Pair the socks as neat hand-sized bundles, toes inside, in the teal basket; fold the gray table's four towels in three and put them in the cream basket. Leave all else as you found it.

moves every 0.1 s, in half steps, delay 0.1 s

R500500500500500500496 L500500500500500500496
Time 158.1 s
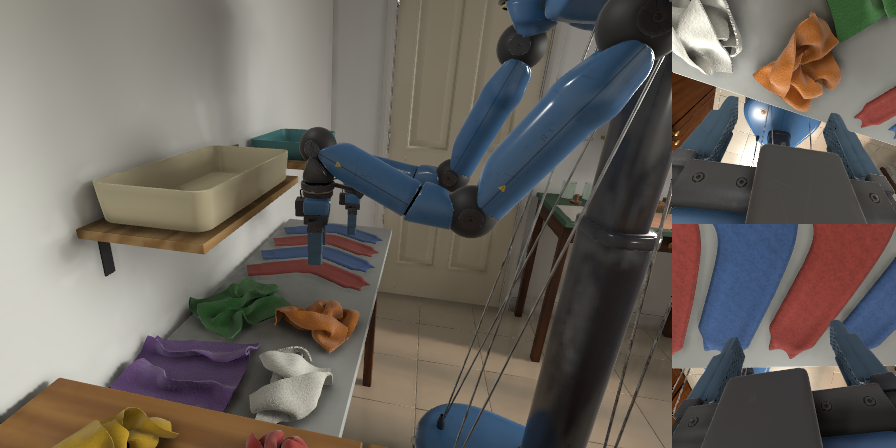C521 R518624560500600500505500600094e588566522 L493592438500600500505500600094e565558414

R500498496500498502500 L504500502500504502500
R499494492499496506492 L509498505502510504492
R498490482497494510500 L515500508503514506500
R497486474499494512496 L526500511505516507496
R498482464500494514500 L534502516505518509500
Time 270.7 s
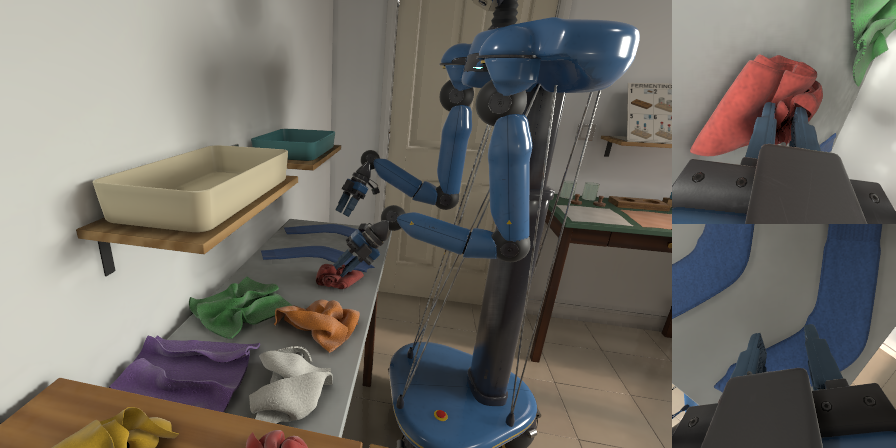C521 R510624599455585471447501585043e607603595 L506638506431572490428431503020e619601480

L512500499
L514500498
L514500498
L514500498
L514500498
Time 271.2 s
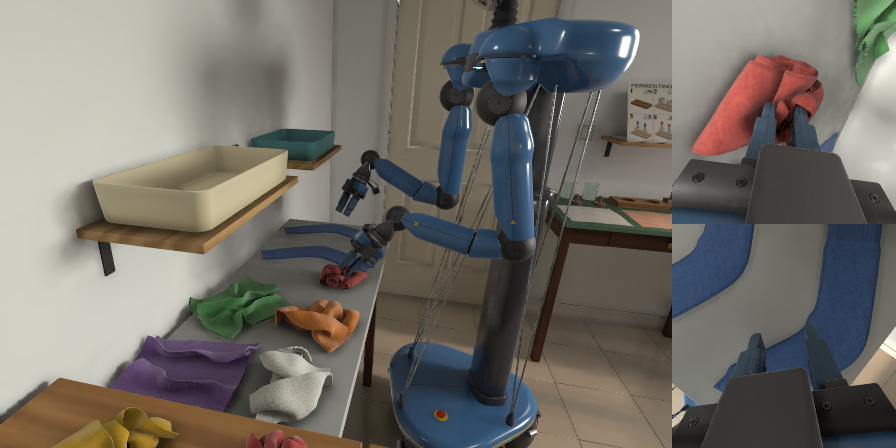C521 R510624599455585471447501585043e607603595 L510638506431572490428431503020e622600478

L512500499
L512500499500500500504
L510498497498500500500
L508494497498502498509
L508490499496504497500
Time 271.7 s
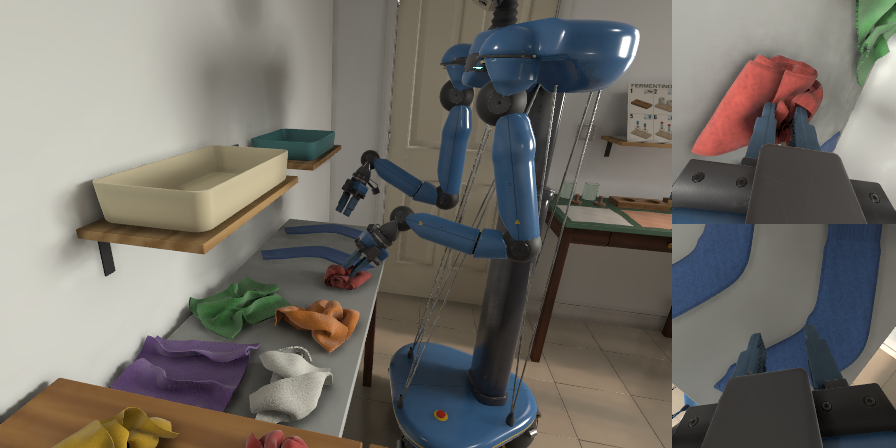C521 R510624599455585471447501585043e607603595 L512638505431572490427431505027e624600476

L508484499493506495513
L508480499493510493500
L508480497491510493505
L506480499491510493500
L504482500491512491504
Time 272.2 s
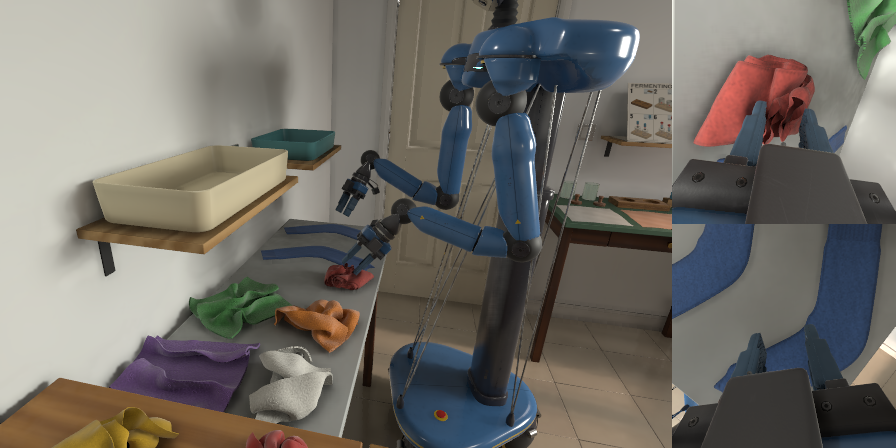C521 R510624599455585471447501585043e607603595 L514632505435576490424437517042e624600477

L502484500489512491500
L500488500487512492504
L500490500487516492500
L498492500487520490504
L496492500484522488500
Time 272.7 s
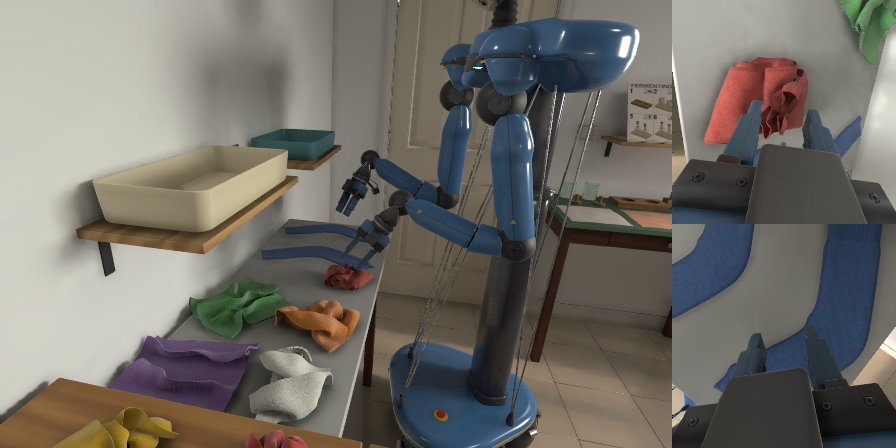C521 R510624599455585471447501585043e607603595 L514629505441580490423447537050e621601479

L494490501482524486505
L494492501480524486500
L494492501480526486504
L494492501480526484500
L494492499480526484504
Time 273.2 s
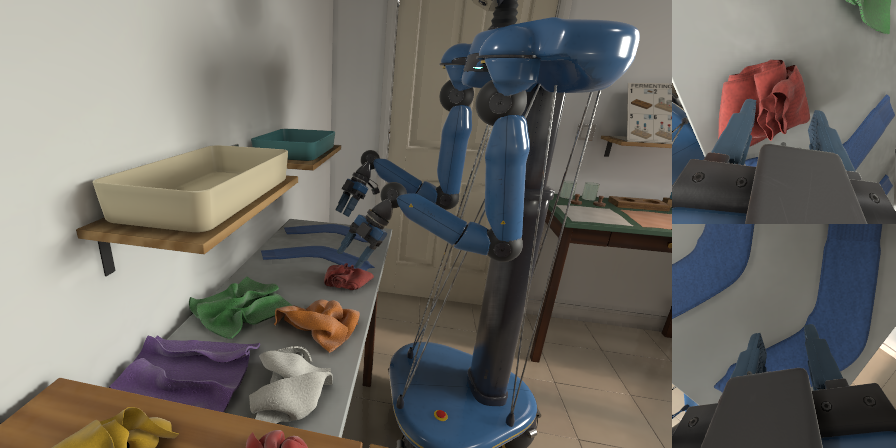C521 R510624599455585471447501585043e607603595 L512627505449585488430467563063e613602483

L492494501480528484500
L492494501480526486504
L492494501480524486500
L494494501482522486504
L494494501484520488500
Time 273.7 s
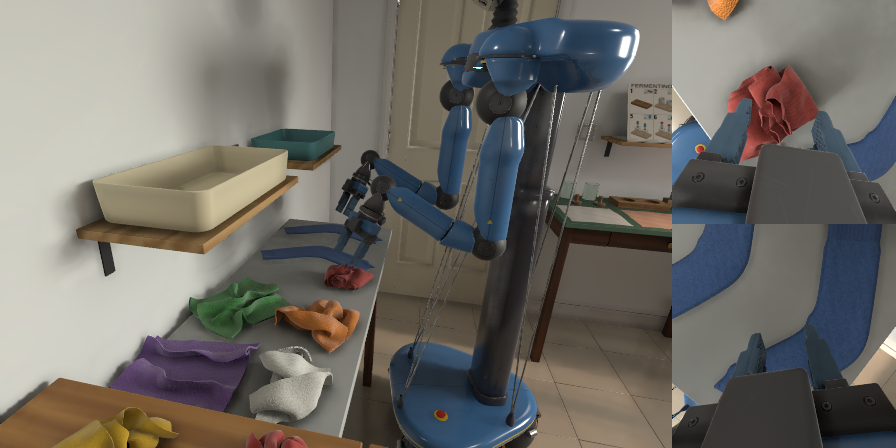C521 R510624599455585471447501585043e607603595 L511626505457589484443487581071e604603486

L494496499487518492505
L494496499489516493500
L498496500491512493504
L498498500493506495500
L498500500498504498500
